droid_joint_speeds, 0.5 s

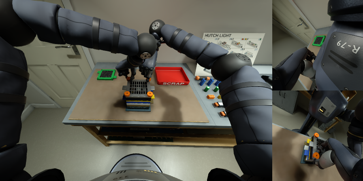R joints 96 19 -83 67 129 -109 -100, 500 -68 153, 0 2 -100, -93 37 1, 10, tips 17 30 124, 15 64 125, 6 45 63, -10 42 56, -22 42 51. L joints 123 10 -110 100 92 -97 131, 502 37 153, 0 -1 -100, -67 -74 0, 9, tips 14 -30 124, 15 -65 125, 7 -45 63, -10 -43 56, -22 -42 51. Torso joints 616. Base. Head 0 48. Camera 129 -1 466, 67 0 -74, 0 -100 0

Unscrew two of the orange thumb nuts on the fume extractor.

[0.01, -0.02, -0.01, -0.01, -0.01, -0.05, -0.07, 0.82, 0.004, -0.031, 0.007, -0.002, 0.028, 0.004, 0.000, 0.000, 0.000, 0.000, 0.000, 0.000, 0.000, 0.000, 0.000, -0.01, -0.03, 0.00, -0.05, 0.04, -0.05, 0.07, 0.83, -0.007, 0.029, 0.004, -0.003, -0.031, 0.005, 0.000, 0.000, 0.000, 0.000, 0.000, 0.000, 0.000, 0.000, 0.000, 0.000, 0.000, 0.000, 0.000, 0.00, 0.00]
